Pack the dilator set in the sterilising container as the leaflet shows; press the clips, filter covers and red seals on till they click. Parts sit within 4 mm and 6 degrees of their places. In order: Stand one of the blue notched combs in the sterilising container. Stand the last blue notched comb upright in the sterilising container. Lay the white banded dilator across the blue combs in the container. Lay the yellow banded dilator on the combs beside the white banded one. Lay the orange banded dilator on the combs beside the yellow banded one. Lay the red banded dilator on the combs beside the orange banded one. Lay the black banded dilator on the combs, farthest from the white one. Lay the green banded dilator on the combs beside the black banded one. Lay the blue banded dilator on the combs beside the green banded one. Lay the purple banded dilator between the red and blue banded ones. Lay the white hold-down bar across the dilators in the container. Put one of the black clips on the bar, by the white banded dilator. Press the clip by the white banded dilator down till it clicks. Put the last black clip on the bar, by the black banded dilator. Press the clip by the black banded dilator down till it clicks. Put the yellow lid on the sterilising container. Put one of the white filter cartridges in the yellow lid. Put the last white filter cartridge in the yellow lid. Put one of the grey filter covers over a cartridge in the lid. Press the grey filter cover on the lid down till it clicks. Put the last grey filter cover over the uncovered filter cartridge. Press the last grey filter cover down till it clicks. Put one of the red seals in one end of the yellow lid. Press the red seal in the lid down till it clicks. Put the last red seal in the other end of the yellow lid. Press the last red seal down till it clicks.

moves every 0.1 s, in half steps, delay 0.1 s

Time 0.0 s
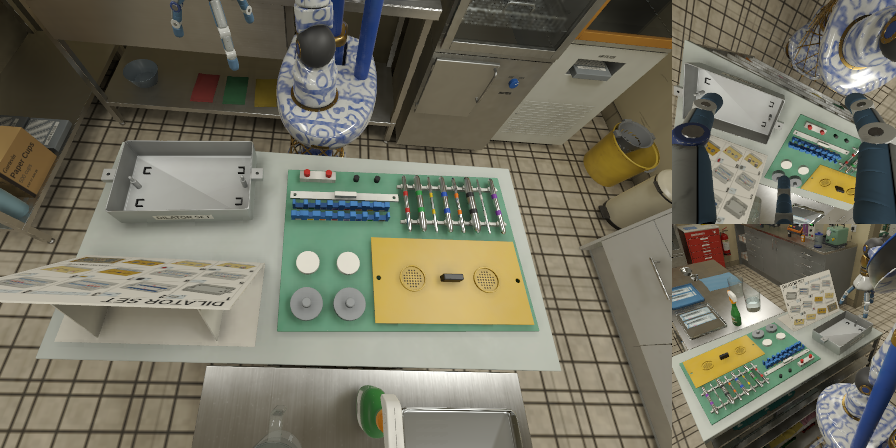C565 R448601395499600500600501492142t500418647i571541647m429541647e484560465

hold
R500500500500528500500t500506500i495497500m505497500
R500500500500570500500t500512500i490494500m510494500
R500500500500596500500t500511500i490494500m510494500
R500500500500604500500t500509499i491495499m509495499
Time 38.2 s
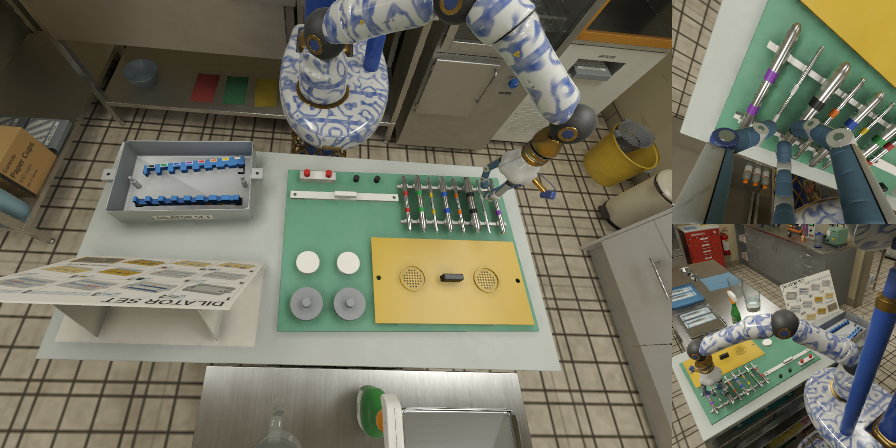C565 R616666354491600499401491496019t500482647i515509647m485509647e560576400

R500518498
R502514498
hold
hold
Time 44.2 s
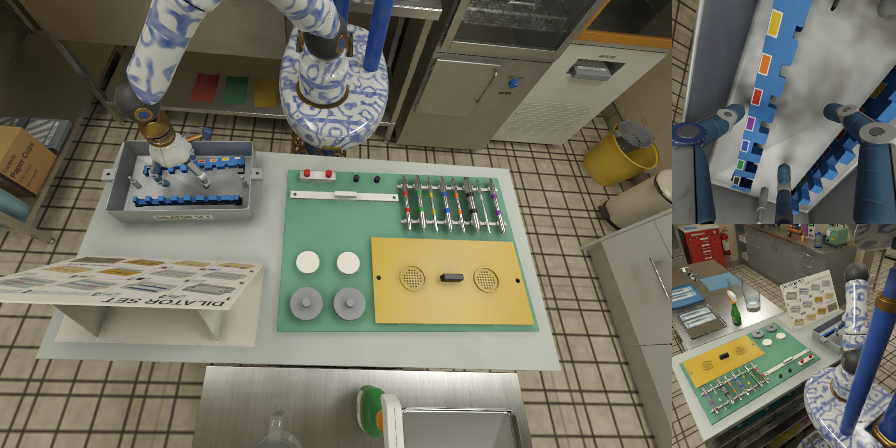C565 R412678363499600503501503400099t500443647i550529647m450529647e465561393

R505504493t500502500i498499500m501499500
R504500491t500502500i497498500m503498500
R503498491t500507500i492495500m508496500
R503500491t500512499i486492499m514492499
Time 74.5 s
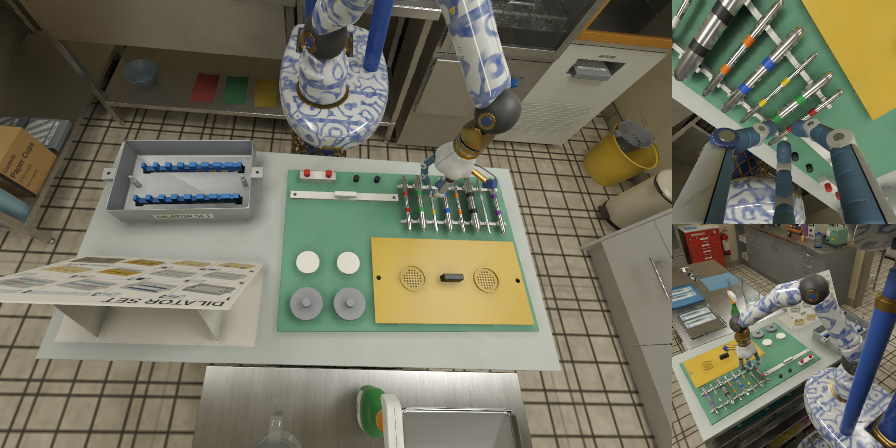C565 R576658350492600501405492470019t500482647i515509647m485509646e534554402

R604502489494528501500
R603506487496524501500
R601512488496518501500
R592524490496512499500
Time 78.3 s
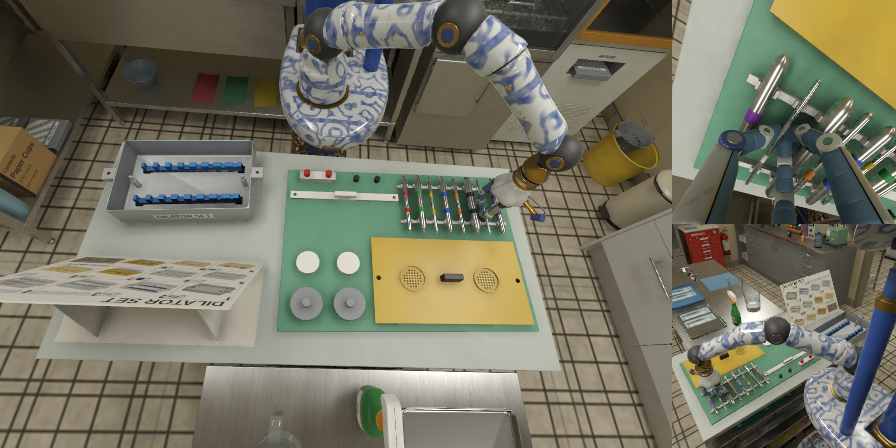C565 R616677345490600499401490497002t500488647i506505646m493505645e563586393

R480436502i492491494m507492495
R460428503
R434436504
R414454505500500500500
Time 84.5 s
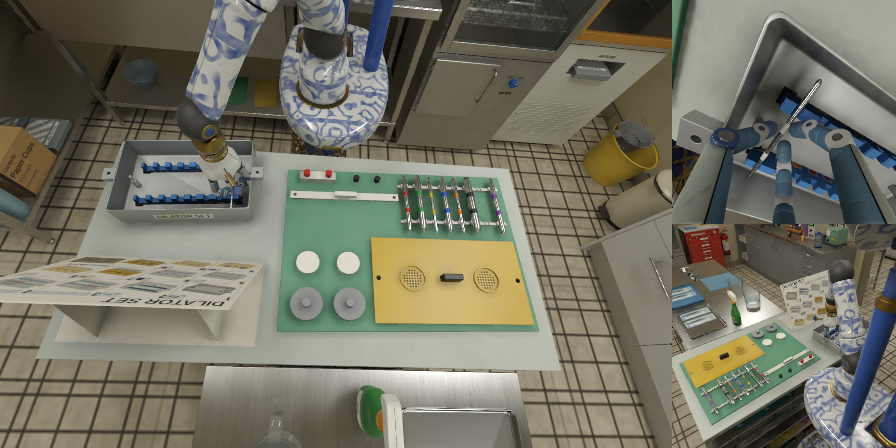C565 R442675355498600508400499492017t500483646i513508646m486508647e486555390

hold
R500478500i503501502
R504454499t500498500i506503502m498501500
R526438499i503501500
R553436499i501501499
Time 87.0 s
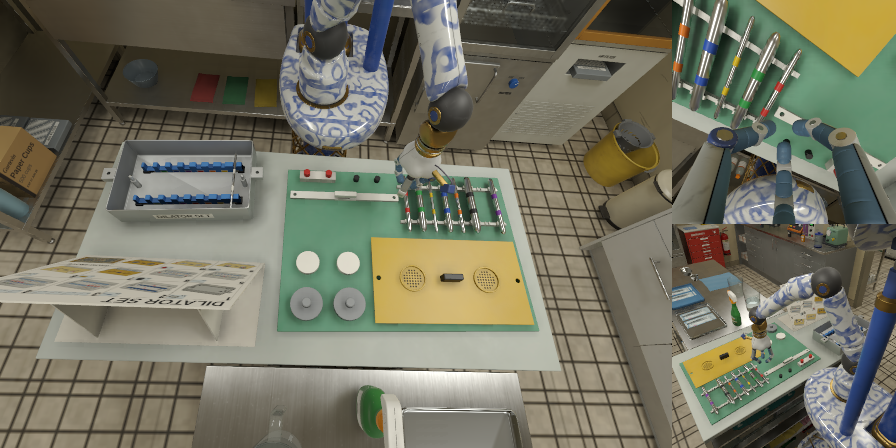C565 R558658349498600500400498497022t500481646i517510646m484509647e524548408

R595522495
R582534495498500498500
R552542497
R520538498
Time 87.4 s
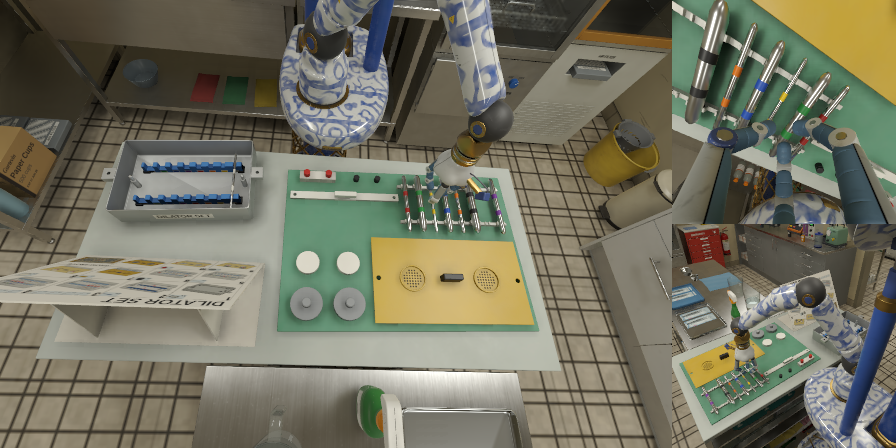C565 R578664348499600499400499498022t500481646i517510646m484509647e536555403

R504522499
R498508500
hold
hold
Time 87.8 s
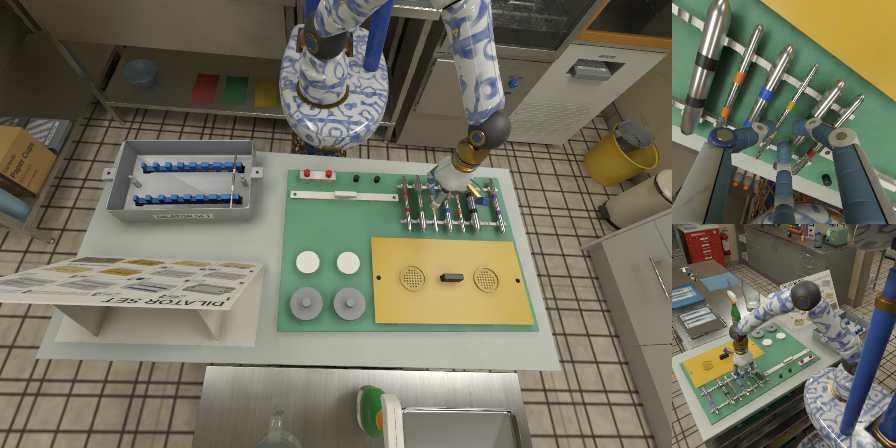C565 R579668348499600499400499498022t500481646i517510646m484509647e539557401

hold
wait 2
R500518500
R500538500
R500542500
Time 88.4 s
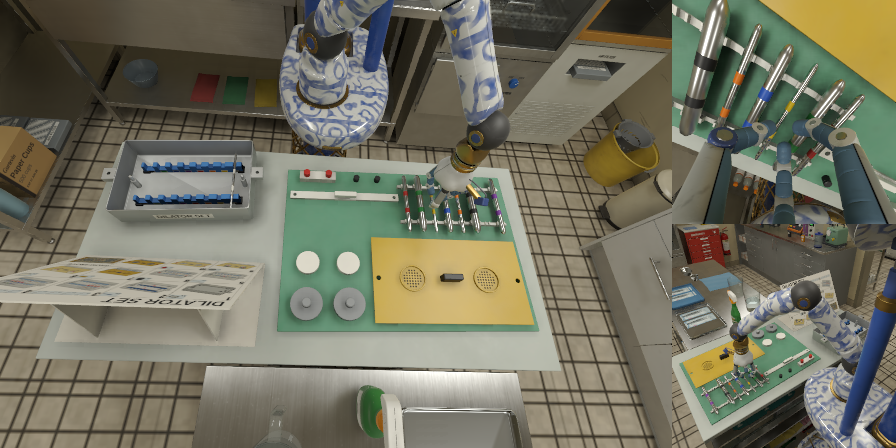C565 R579670348499600499400499498022t500481646i517510646m484509647e539558400

R498534502
R498520502
R500506500
hold
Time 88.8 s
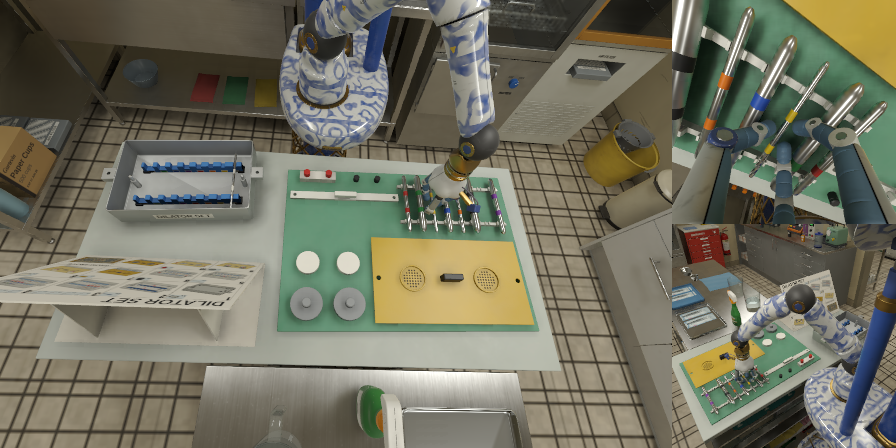C565 R579677349499600499400499498022t500481646i517510646m484509647e541561398

Rt500502500i498499500m502499500
Rt500504500i496498500m504497500
Rt500504500i496498500
Rt500504500i496498500m504497500
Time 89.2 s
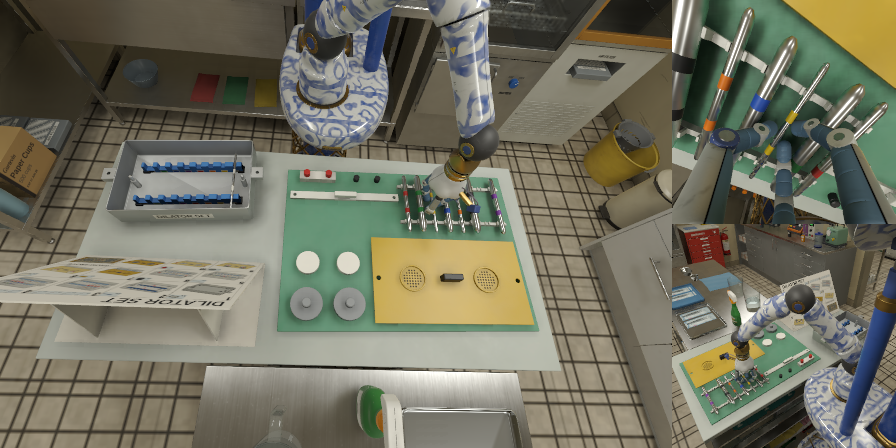C565 R579677348499600499400499498017t500484646i515509647m486508647e541561398

Rt500505500i496497500m505498500
Rt500499500i496497500m503499500
Rt500499500i496497500m500500499
Ri495497499
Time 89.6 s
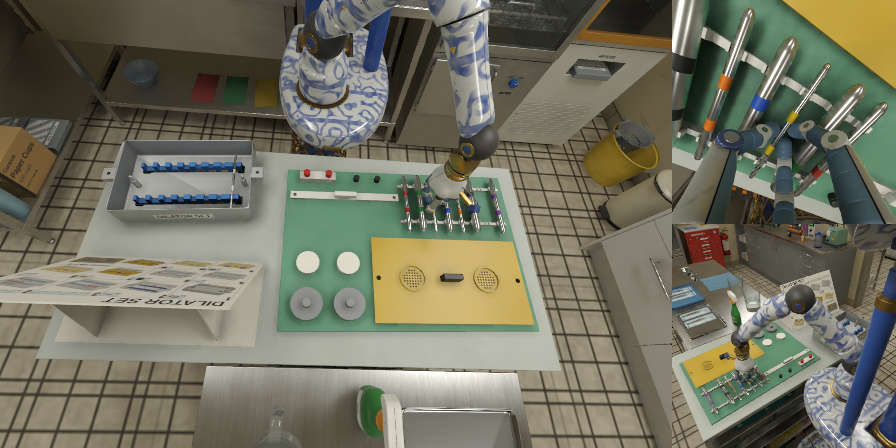C565 R579677348499600499400499498011t500485647i511507647m489507647e541561398

Ri495497500
Rt500503499i497498498m502498499
Rt500507497i494495496m508495497
Rt500511494i490493492m512493493
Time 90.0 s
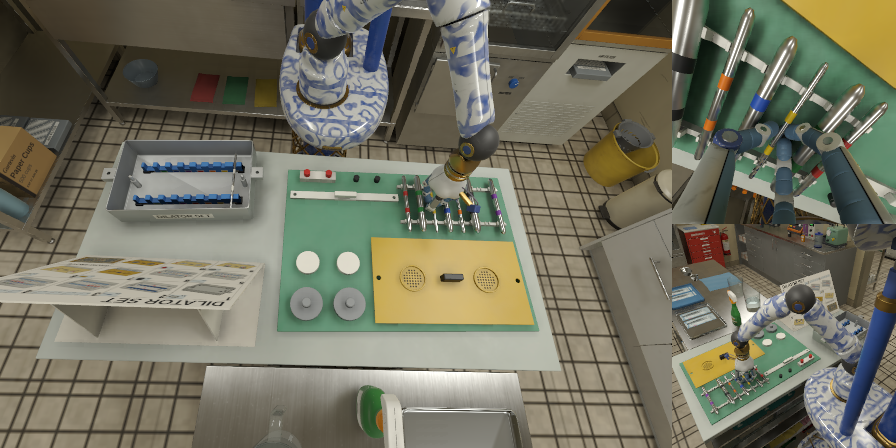C565 R579677348499600499400499498008t500485647i507505647m490506646e541561398

Rt500512494i490492492m511493493
Rt500511495i489492493m510493494
hold
hold
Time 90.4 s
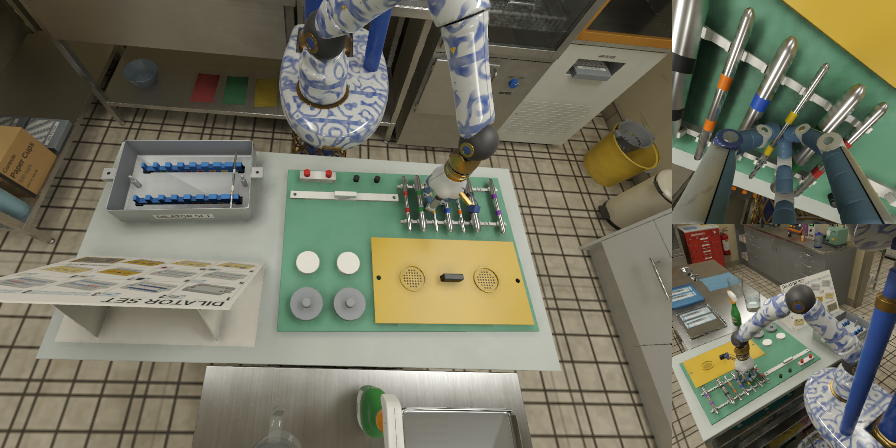C565 R579677348499600499400499498003t500486646i506505645m493505644e542561398

R498476500m509494494
R496452501
R478434504
R456426504
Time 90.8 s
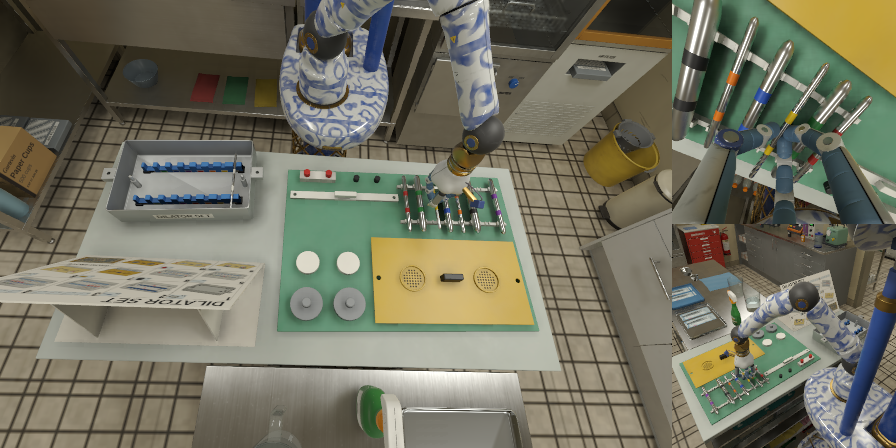C565 R578670349500600499400500498003t500486646i505504646m494505645e540559400

R428438505
R407456504
R397476506502498502500
R396490507
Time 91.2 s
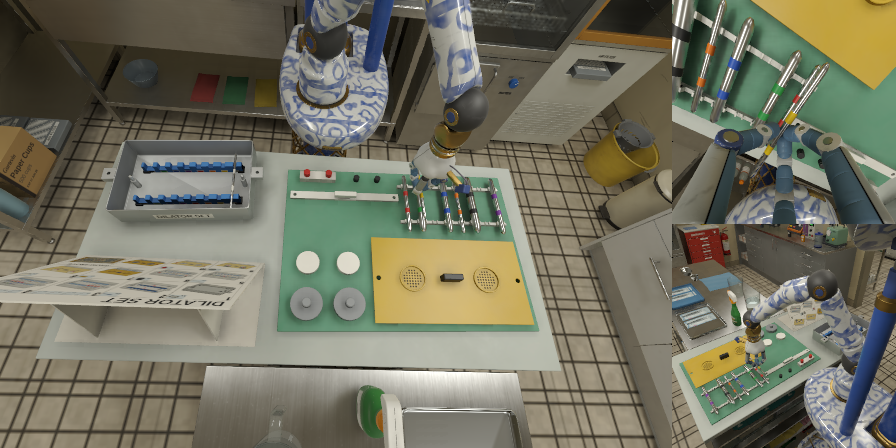C565 R561658350500600499400500498003t500486646i505504646m494504644e528550407

R394496507
R392498507
R392500507500498502500
R392500507
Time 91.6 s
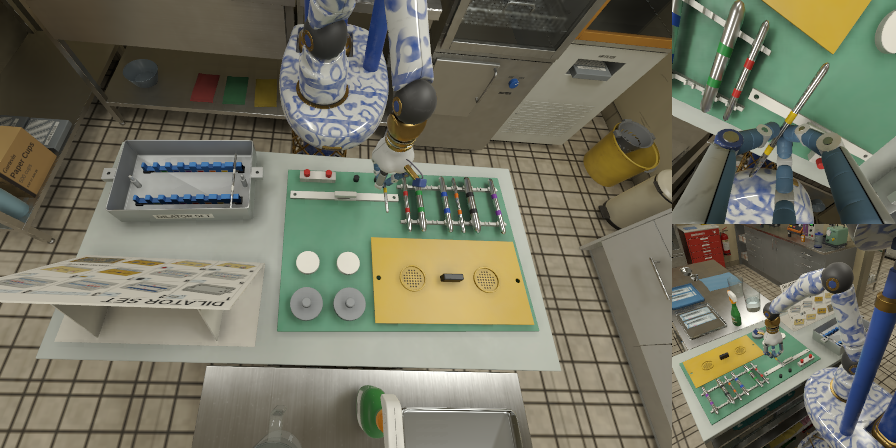C565 R537658351500600499400500497003t500486646i505504646m494504644e517545412

R394500507
R396500507
R394498507
R394498507500498502500
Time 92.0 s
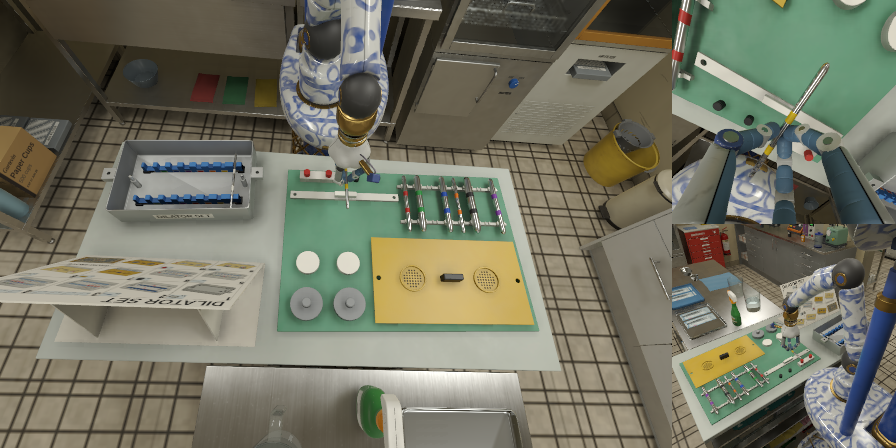C565 R513658353500600499400500496003t500486646i505504646m494504644e509543415

R394500507
R393500505
R393500505500498500500
R394500507
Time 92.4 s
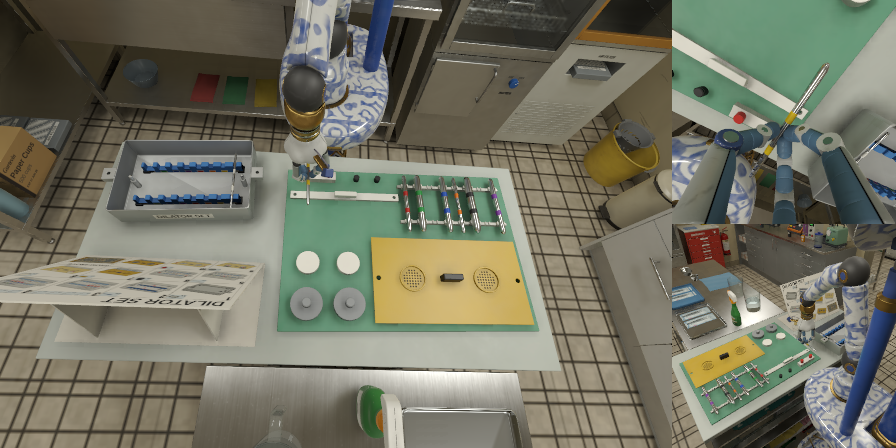C565 R489658355500600500400500495003t500486646i505504646m494504644e503542416

R394500507
R394500507
R395500505
R394502507500498502500
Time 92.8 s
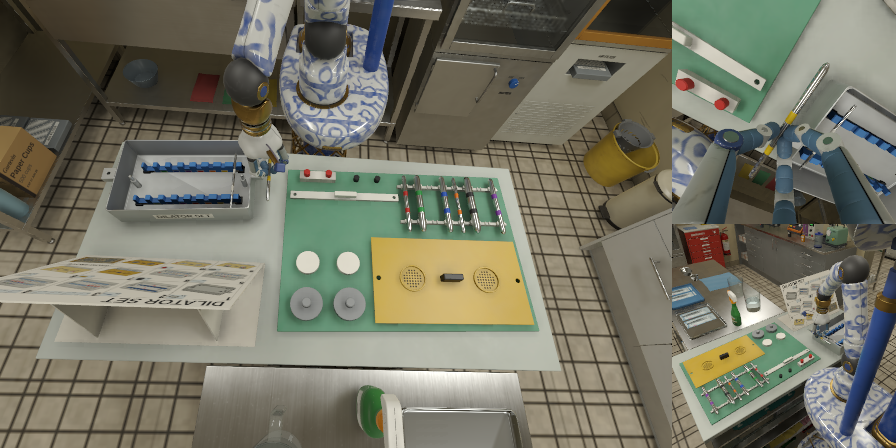C565 R465658357500600500400500494003t500486646i505504646m494504644e498543412

R394508507
R397518506
R409536504
R429550503
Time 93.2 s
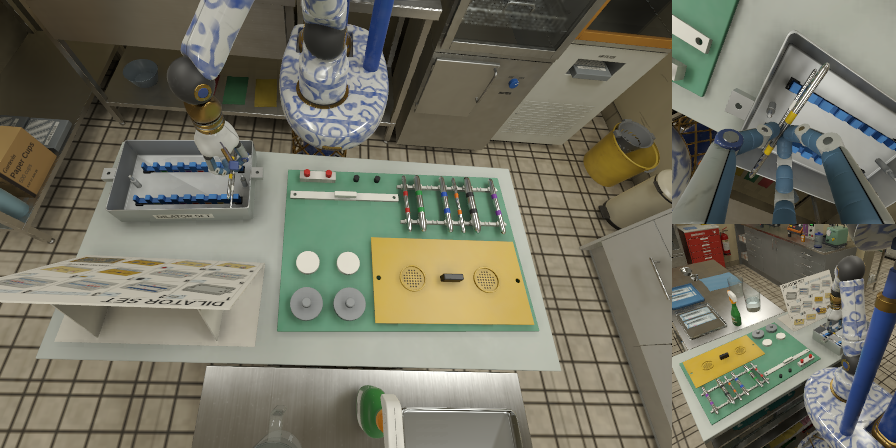C565 R442661358500600500400500493003t500486646i505504646m494504644e490547403

R460552501
R486544502498500502500
R498524502
R502506500
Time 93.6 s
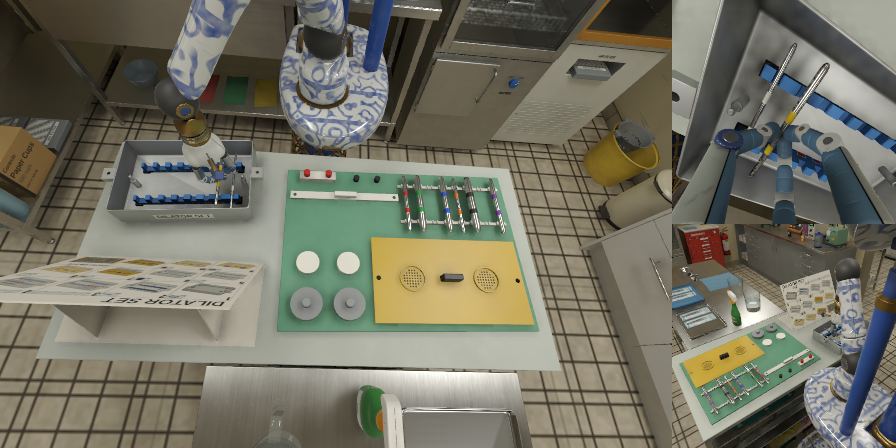C565 R434671359500600500400500493003t500486646i505504646m494504644e482553395

R502500500
hold
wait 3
R500512500502498500500
R500522498504498501500
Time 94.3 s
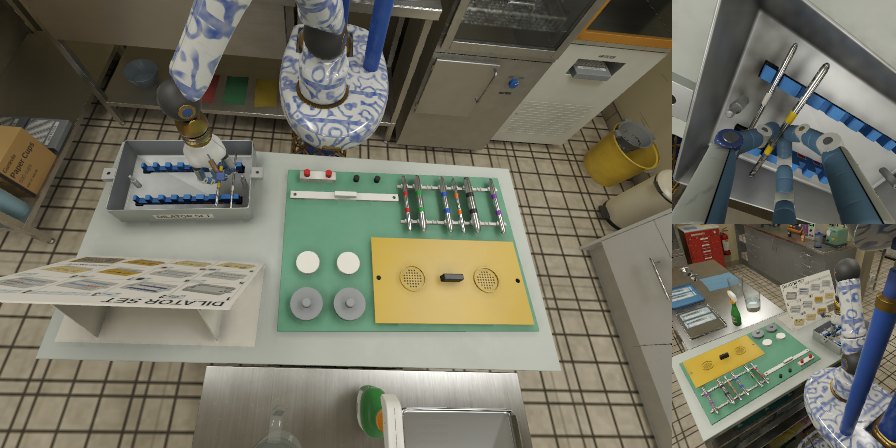C565 R434672359499600500400499493003t500486646i505504646m494504644e482554394

R500514498
R500504500
hold
hold
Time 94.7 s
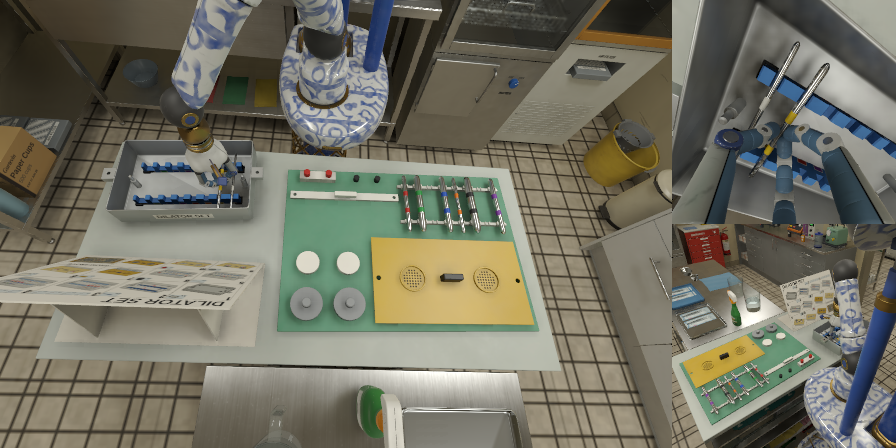C565 R434675359499600502400499492003t500486646i505504646m494504644e482555392

Ri490493493
Rt500507496i494495495m505496496
Rt500501499i503501499m497501500
Rt500496500i509504501m491504502
Ri510504501m491504502
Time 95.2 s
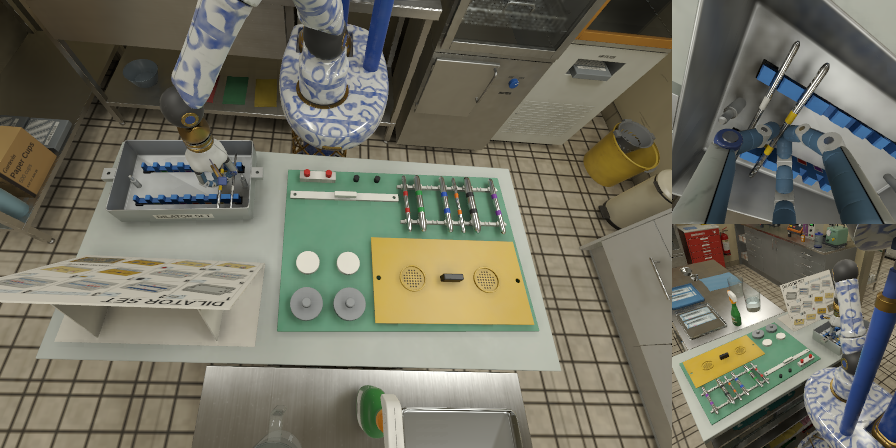C565 R434675359499600502400499492005t500485646i506505645m493505644e482555392

Rt500496500i510504502m491504502
Rt500499500i504502501m496502501
Rm499501500
Rm501500500
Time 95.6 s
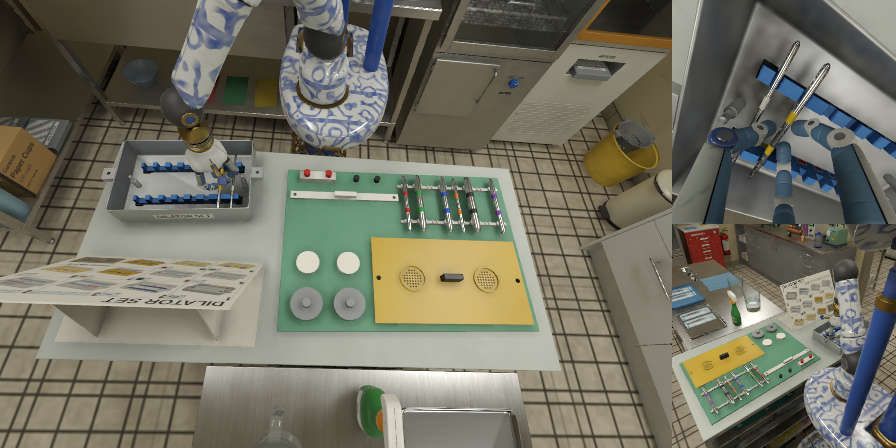C565 R434675359499600502400499492021t500482646i516509647m484510646e482555392

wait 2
R500476500
R504452499t500499500m499500500
R528438499
R556436496
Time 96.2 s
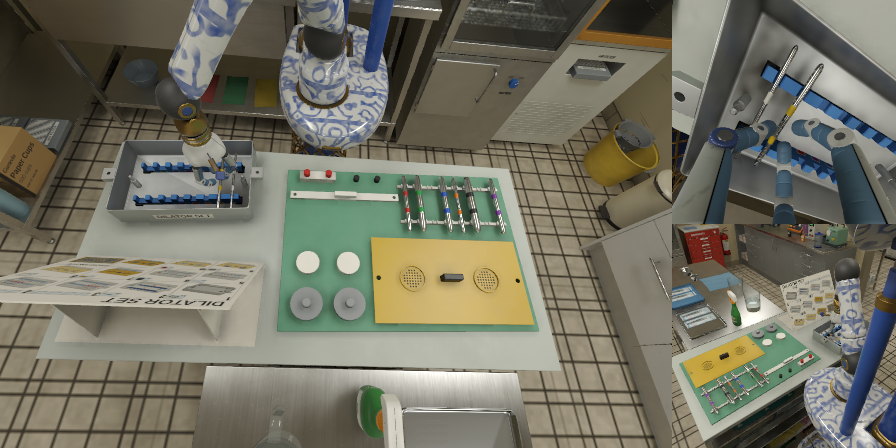C565 R435668359498600502400499492021t500481646i516509647m484509646e484553395

R582450495500500498500
R599470494
R605484495502502498500
R607494495501502496500
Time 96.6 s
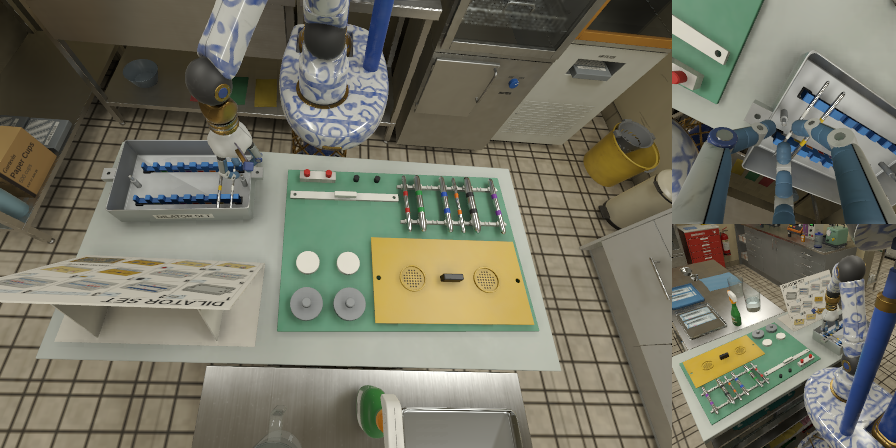C565 R454658357499600501400499492022t500481646i516509647m483509647e493546406

R606498493
R608500493
R607500495499502496500
R609500495
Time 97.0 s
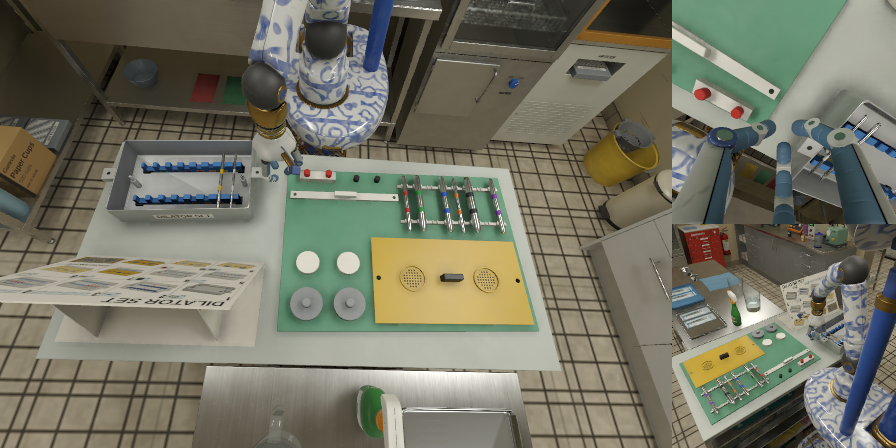C565 R478658356500600501400500493022t500481646i516509647m483509647e500543413

R607498495
R607500495501502496500
R608500493
R608500493
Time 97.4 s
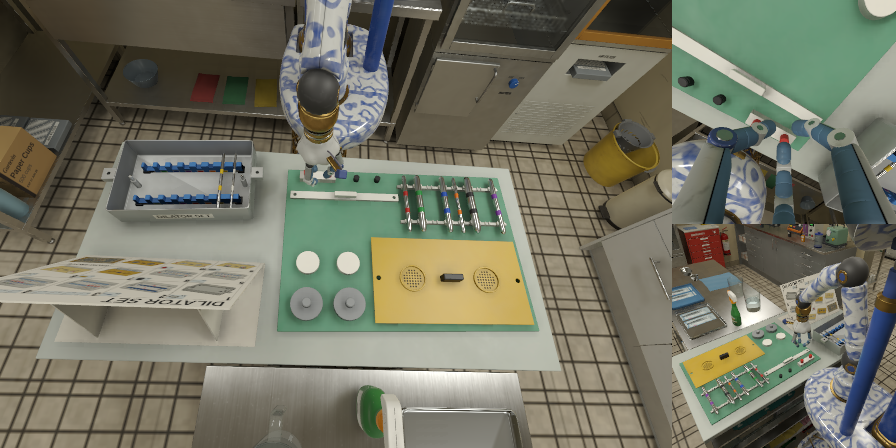C565 R503658355502600501400502495022t500481646i516509647m483509647e505542416

R607498495499500496500
R607498495
R606500493499502496500
R606500493
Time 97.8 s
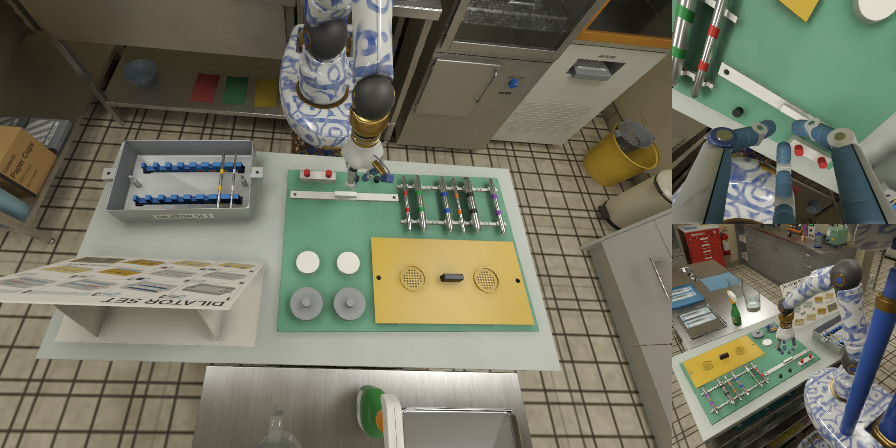C565 R527658353503600500400503495022t500481646i516509647m483509647e510543415

R606500493499502496500
R606500493
R608500493499500496500
R609500495499500496500
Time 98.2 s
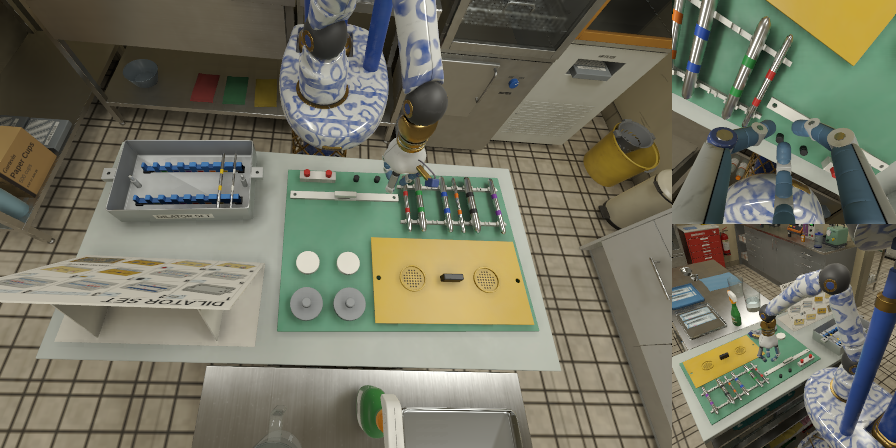C565 R551658352505600500400505496022t500481646i516509647m483509647e519546411

R606500493499502496500
R606500493
R606504493499500496500
R604510493499500496500
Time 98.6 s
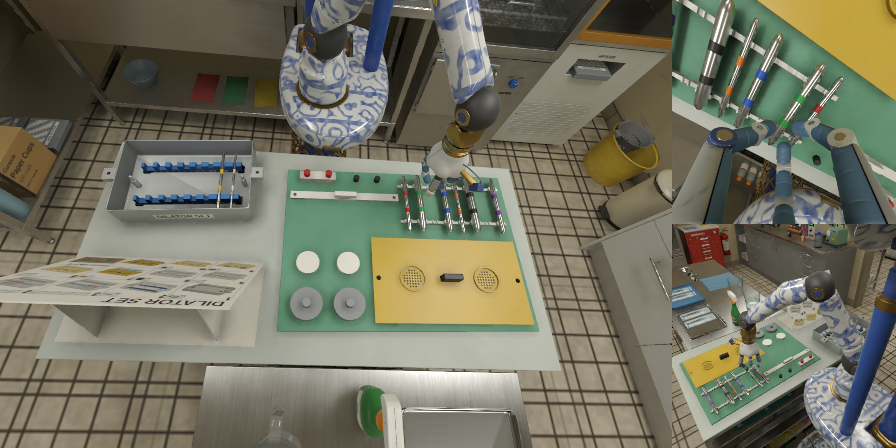C565 R575658350506600500400506497022t500481646i516509647m483509647e529551406

R596522493
R582534493
R552542497
R522540498
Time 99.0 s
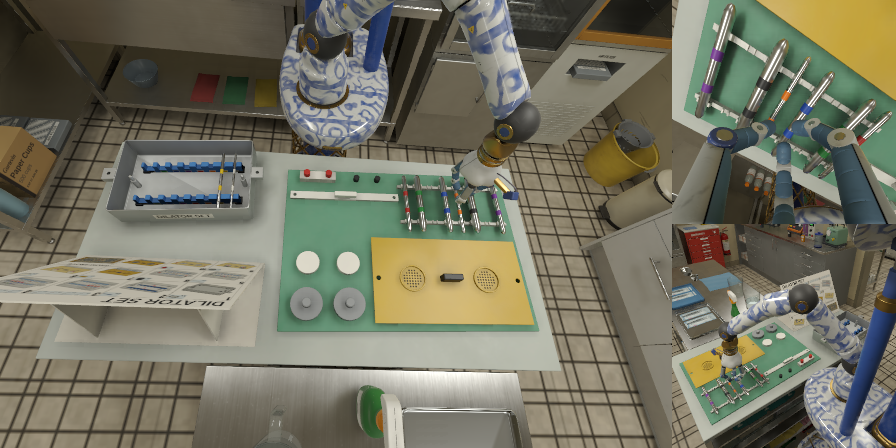C565 R595664349507600500400507497022t500481646i516509647m483509647e542559401

R506524499
hold
hold
hold
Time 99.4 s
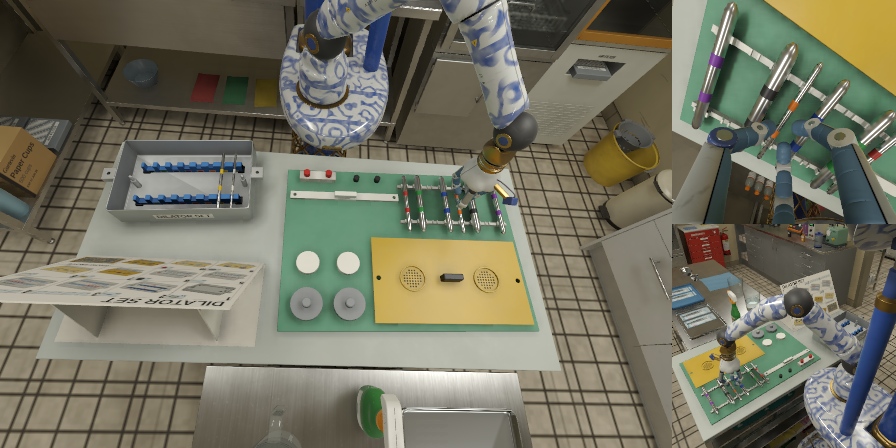C565 R597669349508600500400508497022t500481646i516509647m483509647e545562399

R498500498
hold
hold
hold
R500518500500502500500
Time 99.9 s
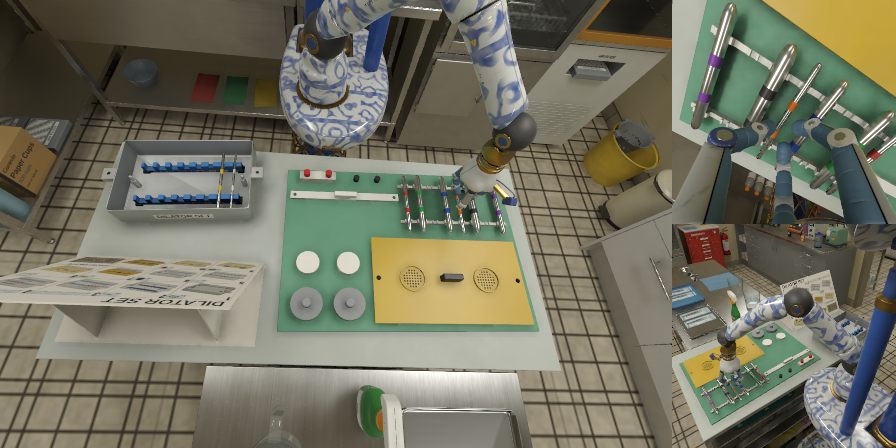C565 R597669349508600500400508497022t500481646i516509647m483509647e545562399

R498538500
R500542498
R500534498
R500518500
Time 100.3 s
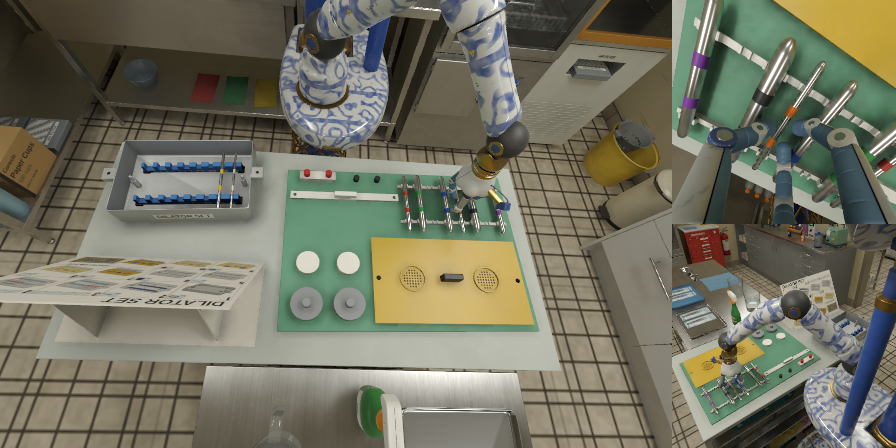C565 R597675349508600500400508498022t500481646i516509647m483509647e547565397

R498506500
Ri501500500
Rt500502500i497499500m502499500
R500500500t500505500i495498500m504498500
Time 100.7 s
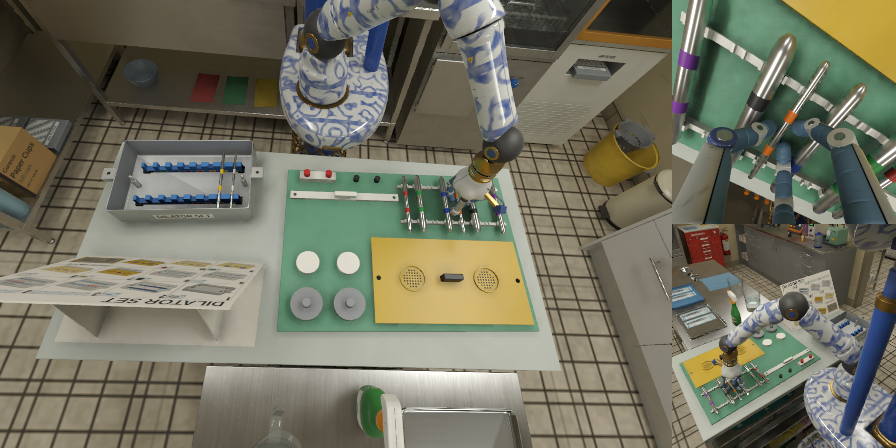C565 R597678349508600500400508498022t500481646i516509647m483509647e547566396

Rm504498500
Rt500505500i495497500m504498500
Rt500499500i495497500m504498500
Ri500499500m505497500
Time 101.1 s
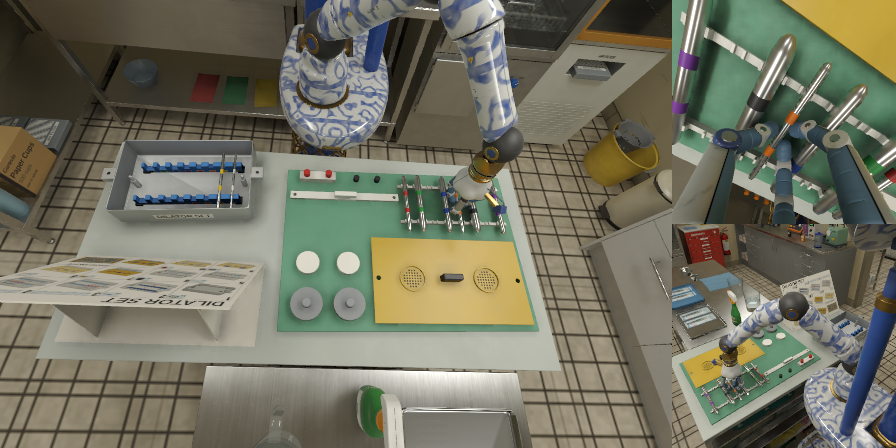C565 R597678349508600499400508498014t500484647i512508647m487508647e547566396

hold
Rm505497499
Rm505496499
Rt500504499i495497498m504497498
